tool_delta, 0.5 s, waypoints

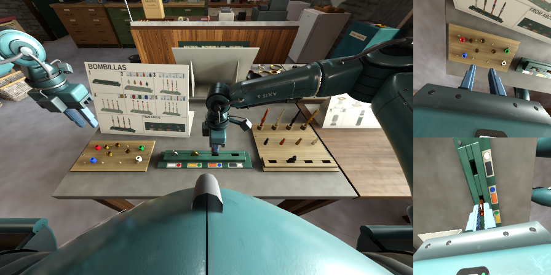R 32 412 300, 1 100 0, 0 0 -100, 10. L -377 302 315, -1 100 0, 100 1 0, 30. Base. Head 0 50. Camera 492, 0 77 64, 100 0 0

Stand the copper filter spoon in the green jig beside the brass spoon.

R502500506501499500496 L500500500499500500500 B499500500
